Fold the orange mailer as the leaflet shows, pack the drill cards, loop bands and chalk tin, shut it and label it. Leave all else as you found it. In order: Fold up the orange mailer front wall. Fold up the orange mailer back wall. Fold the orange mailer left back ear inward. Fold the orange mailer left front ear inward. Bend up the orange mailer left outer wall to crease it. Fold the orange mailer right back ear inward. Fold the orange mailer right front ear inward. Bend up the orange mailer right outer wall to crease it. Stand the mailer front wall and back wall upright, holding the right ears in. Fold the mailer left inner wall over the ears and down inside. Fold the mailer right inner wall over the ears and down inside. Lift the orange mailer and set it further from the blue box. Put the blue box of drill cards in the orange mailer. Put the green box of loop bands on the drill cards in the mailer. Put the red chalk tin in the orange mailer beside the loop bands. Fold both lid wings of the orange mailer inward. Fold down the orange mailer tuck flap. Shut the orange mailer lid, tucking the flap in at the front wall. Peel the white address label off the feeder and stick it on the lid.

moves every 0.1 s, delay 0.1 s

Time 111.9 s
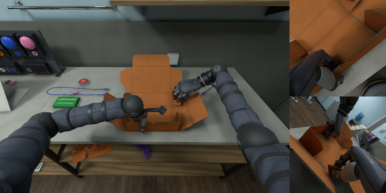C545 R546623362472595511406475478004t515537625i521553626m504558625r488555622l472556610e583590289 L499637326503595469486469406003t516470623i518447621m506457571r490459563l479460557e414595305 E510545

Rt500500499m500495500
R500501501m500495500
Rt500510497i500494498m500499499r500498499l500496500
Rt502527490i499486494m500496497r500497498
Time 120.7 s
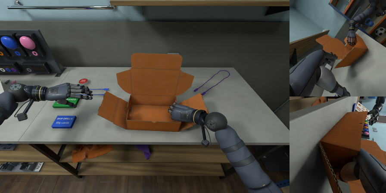C545 R540631349502558581400502501000t516540624i521552626m505552625r487551621l472549609e596622243 L427610347554579530417556501096t515510624i521398625m504398625r488398622l472402605e371584259 E510545

L505506503t500488500i500511500m500512500r500511500l500506503
R500507500 L505506503t500490500i500511500m500512500r500511500l500510502
L505506502499501500500t500488500i500511500m500512500r500511500
L505507502t500496500i500501500m500501500r500505500l500504500
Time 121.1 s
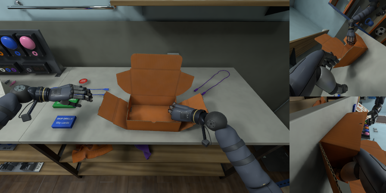C545 R540632349502559581400502500000t516540624i521552626m505552625r488551621l472549609e596621244 L428612348554579530417556501063t515493625i521415626m504415625r488415622l472414609e372586260 E510545

L505506503t501482498i500507499m500504499r500504500l500503500
L504506503t500497500i500504500m500504500r500503500l500503500
L504506502t500499500i500504500
Ri497471484m500494497r501496498l501498499 L505506502500501500500
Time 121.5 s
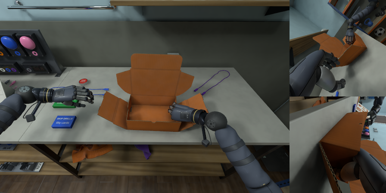C545 R540632349502559581400502500000t516540624i521552626m505552625r488551621l472549609e596621244 L430615348554579529417556501046t515482624i521421625m504420625r488420622l472418609e373588261 E510545

L505506502t500502500
L504506502
L504505502
L504505503
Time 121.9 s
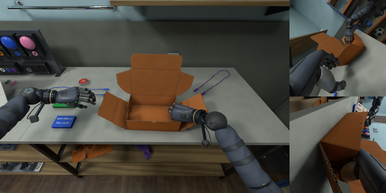C545 R540632349502559581400502500000t516540624i521552626m505552625r488550621l472549609e596621244 L432617349554579529417556502048t515485624i521422625m504421625r488421622l472419609e374590262 E510545

L504505503
L503505502500501500500
L503504501
L503504502
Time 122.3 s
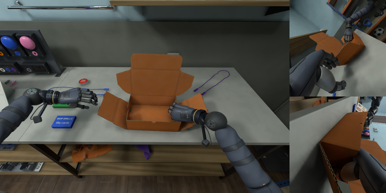C545 R540632349502559581400502500000t516540624i521552626m505552625r488550621l472549609e596621244 L433619349555579528417556503048t515485624i521422625m504421625r488421622l472419609e376592263 E510545

L504504502
Ri497471483r500497499l501499500 L506503502
L518496501e500498503
L532488500
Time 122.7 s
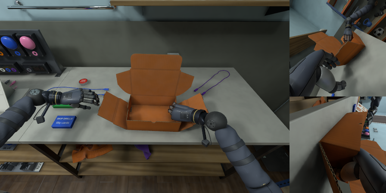C545 R540632349502559581400502500000t516540624i521552626m505552625r488551621l472550609e596621244 L436620350555579528417556503048t515485624i521422625m504421625r488421622l472419609e377593264 E510545

L538482499
L539480499
L541485499
L544490499
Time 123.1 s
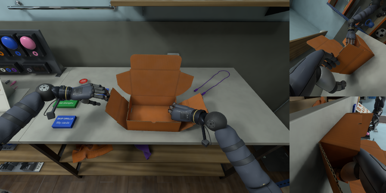C545 R540632349502559581400502501000t516540624i521552626m505552625r487551621l472550609e596621244 L451612350555578529418557503049t515485624i521422625m503420625r488421622l472419609e377593267 E510545

L545495499m501502500e509504516
L544495499500500501500m501501500
L542503498501500502500
L540512498
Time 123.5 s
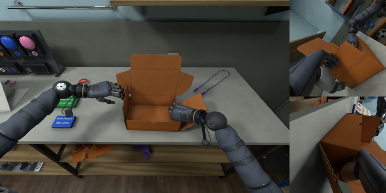C545 R540632349502559581400502501000t516540624i521552626m505552625r487551621l472550609e596621244 L470609348554579528417555503048t515485624i521422625m504422625r488421622l472419609e381594273 E510545

L533524497504497499500
L525533496507495498500
L515526498508495504500m499500500
L509515501508496512500i501497500
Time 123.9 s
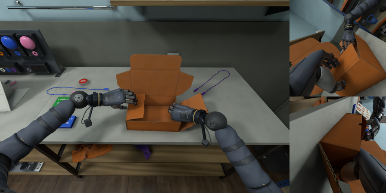C545 R540632349502559581400502501000t516540624i521552626m505552625r487551621l472550609e596621244 L483620347553577536417556503047t515485624i520422625m505422625r488421622l472419609e387602274 E510545

Rr501496499l500498499 L506509504507497517500i501499500
L505509504506498518500
L505509504505498519500
L504509504504499519500t500499500i500502500
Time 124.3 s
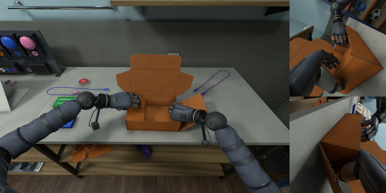C545 R540632349502559581400502501000t516540624i521552626m505552625r488550622l472550609e596621244 L485623349532583546406534504050t515485624i521420625m504422625r488421622l472419609e387598278 E510545

L504509505503499519500
L504510505503499519500i500503500
L503510504503500519500t500499500
L503510504503500517500i500500501m500504500r500505500l500504500
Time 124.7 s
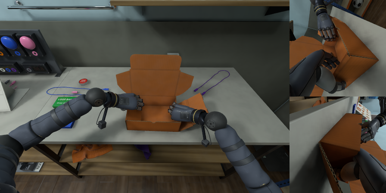C545 R540632349502559581400502501000t516540624i521552626m505552625r488550622l472550609e596621244 L485627350508586551400506504049t515485624i521421625m504422625r488421622l472419609e392598285 E510545

L500507503502500510500i500499500m500512500r500512500l500511500
L497504502502500502500m500512500r500512500l500511500
L496503501502500498500i500501500m500505500r500509500l500508500
L496503502502500498500t500492499i500504500m501499499r500498500l501499500
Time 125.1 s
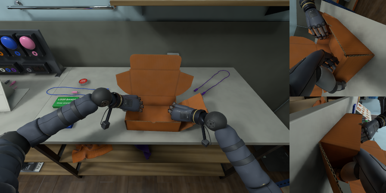C545 R540632349502559581400502501000t515540624i521552626m505552625r488550622l472550609e596621244 L484629351498584554400495504044t515485624i521420625m503430626r488433622l472430609e395598289 E510545

Ri497471483r501495498 L495503502502500498500
L495503502502500498500
L495502502502500497500t501495499i500505499m500504499r500501500l500501500
L495502502502500497500t500497500l500502500
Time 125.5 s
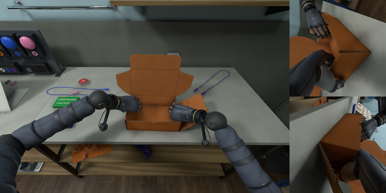C545 R540632349502559581400502501000t516540624i521552626m505552624r488550622l472550609e596621244 L483630351501582557400498504037t515477623i521422625m504428625r488430622l473428609e393598286 E510545

L495502502503500498500t500497500r500503500l500502500
L496502502503500498500t500498500i500504500m500504500l500502500
L496502502502500497500t500497500i500505500r500502500
L495502502502500497500t500496500i500505500m500505499l500502500
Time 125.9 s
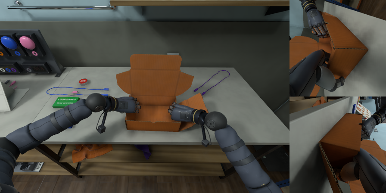C545 R540632349502559581400502501000t516540624i521552626m505552624r488550622l472550609e596621244 L481631352504580560400502505031t515474623i521426625m504430626r488433622l473431609e390598283 E510545

Lt500495499i500506499m500506498r500502500l500502500
Lt500494499i500506500m500506499r500503500l500503500
Lt500494498i500506499m500506499l500503500
Lt501494499i500506499m500506499r500503499l500503500
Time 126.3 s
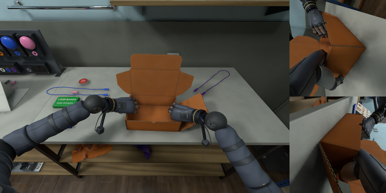C545 R540632349502559581400502501000t516540624i521552626m505552624r488550622l472549609e596621244 L480631352506579561400504505020t516467622i521431625m504433625r488435622l472433610e389598281 E510545

Lt501494499i500506499m500507499r500503499l500503500
Lt501494499i499506499
Lt500493498i499506499m500507498l500502500
Lt500491497i500506499m500507498r500502499l500503500
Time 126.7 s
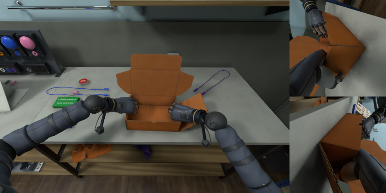C545 R540632349502559581400502501000t516540624i521552626m505552624r488550622l472549609e596621244 L480631352506579561400504505012t516463622i521436624m504437625r488437621l472437609e389598281 E510545

Lt501490497i500507499m500508498
Lt501488496i500507498l500502500
Lt501487495i500507497m500508497l500502500
Lt501486495i500507498m500508497l501502499
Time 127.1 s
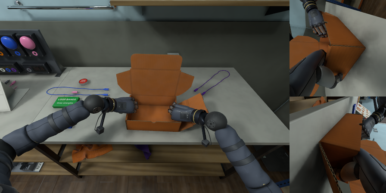C545 R540632349502559581400502501000t516540624i521552626m505552624r488550622l472549609e596621244 L480631352506579561400504505009t516462622i521438624m504439626r488438621l472439610e389597281 E510545

Lt502485494m501508497l501503499
Lt502485494i499506499r500501500
L502500502t502483493i499507498m501508497
Lt502481493m500509497r500501500
Lt502480492i500508498r500502500
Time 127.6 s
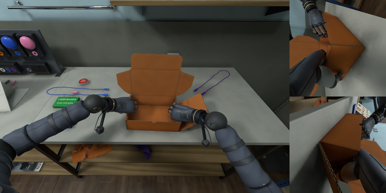C545 R540632349502559581400502501000t516540624i521552626m505552624r488550622l472549609e596621244 L480631352506579561400503505005t516461622i521442624m505441625r488439621l472440609e389597282 E510545

Lt502478490i500509497m500510496
Lt503476489i500510497m500511496
L501501501i499510496r500503499
L502505501501500501500t503475488m501511495
L502509502502500502500t502479491i499508497m501510496l500502500
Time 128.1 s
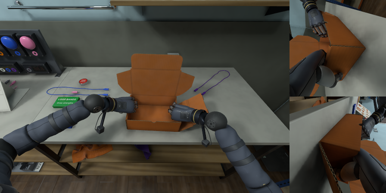C545 R540632349502559581400502501000t516540624i521552626m505552624r488550622l472549609e596621244 L480631352506579561400503505004t516461622i521442624m503442626r487440621l472440609e389598282 E510545

L502510503502500502500t502482493i500506498m501509496r500501500
L502513503502501502500t502485494i500504499m500508497
L502515503t502486495i500503499m500507497l500502500
L501516502t502490496i500502499m500505498l500501500
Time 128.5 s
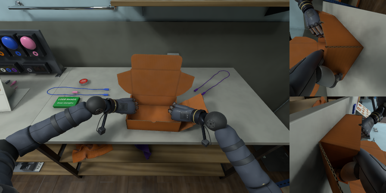C545 R540632349502559581400502501000t516540624i521552626m505552624r488550622l472549609e596621244 L481633353505576564400501506004t515462623i520442624m504442626r487441621l472441609e390599282 E510545

L501515502t502496499i500501500m501501500
L501517502t501500500i500499500m501498500r500498500l500498500
L500517502t502501500i500497500m500497500r500497500l500496500
L499517502t502498499i500499500m500499500r500499500l500498500
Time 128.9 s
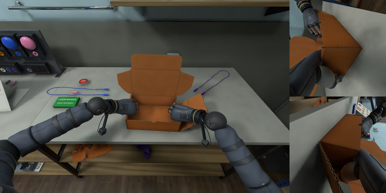C545 R540632349502559581400502501000t516540624i521552626m505552624r488550622l472549609e596621244 L481634353504577563400501506009t513466623i520442624m504442625r487440621l472441609e390599282 E510545

L498518502t502498499i500498500m500498500r500499500l500498500
Rt505539478i497470483m500495498l502498500 L497518502t502499499i500497500m500496500r500497500l500497500
L497518502i500499500
L497517503
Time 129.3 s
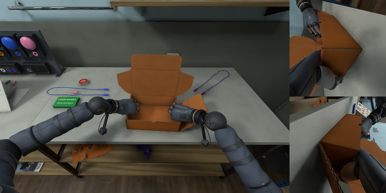C545 R540632349502559581400502501000t516540624i521552626m504552625r488550622l472549609e595621245 L482635353504578562400501506015t514468623i520439624m504438625r487437621l472437609e391600283 E510545

L497511503t502498499
L497505502t502497499
L497504503t502497499
hold
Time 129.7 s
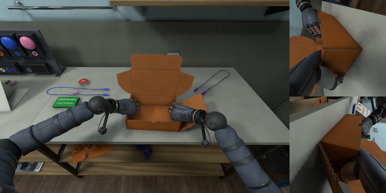C545 R540632349502559581400502501000t516540624i521552626m504552625r488550622l472549610e595621244 L482634353503579562400500506015t515468623i520440624m504437625r487436621l472436609e391599283 E510545

hold
hold
Rt502521492i498484493m500497499r500497499l500499499 Lt500497500
Rt499500500i500499500m500499500r500499500l500499500
Rt500499500i500502500m500502500r500502500l500501500
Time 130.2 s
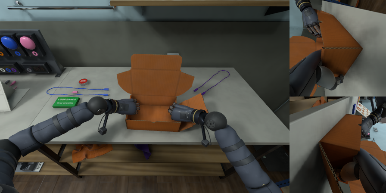C545 R540632349502559581400502501000t516540624i521552626m504552625r488550622l472549610e596621244 L481634353504578563400500506014t516467623i520440624m504437625r487436621l472436609e391599283 E510545

Rt500498499i500503500m500503500r500503500l500503500 Lt499497499
Rt500498499i500505500m500504500r500505500l500504500
Rt500495499i500511499m500508500r500508500l500514501
Rt500486499i500520499m500514500r500513500l499519500 Lt498498499
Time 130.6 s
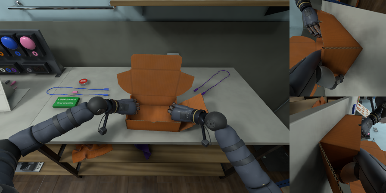C545 R540632349502559580400502501002t515536625i521552626m504554625r488552622l472551609e596621244 L481634353503577563400500505013t516467623i520440624m504437625r487436621l472436609e391600282 E510545

Rt500486500i500512498m500515500r500516500l500514500
Rt500491500i500510499r500512500l500509499
Ri500504500l501506499
hold
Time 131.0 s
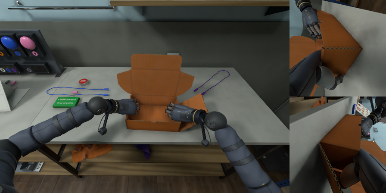C545 R540632349502560580400502501033t515522624i521569625m504571625r488570622l472570610e595621244 L481634353503578563400500505014t515467623i520440624m504437625r487436621l472436609e391600282 E510545

Rt500500501
R500500501
R501488501t500501500 Lt499497499
R503476502
